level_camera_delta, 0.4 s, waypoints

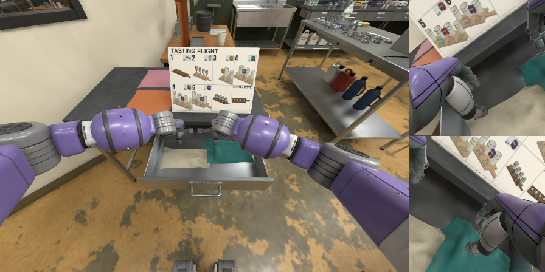R 52 500 410, 0 100 0, 0 0 100, 42, tips 15 18 125, 21 75 126, 4 75 125, -12 76 122. L -112 500 410, 1 100 0, 0 0 -100, 42, tips 15 -19 125, 21 -76 125, 4 -75 125, -13 -76 122. Base. Head 0 50. Camera 1331, 0 77 64, 100 0 0

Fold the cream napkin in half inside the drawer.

R424539497500500500501t500500500i500500500m500500500r500500500 L428539499500501500501t500500500i500500500m500500500r500500500
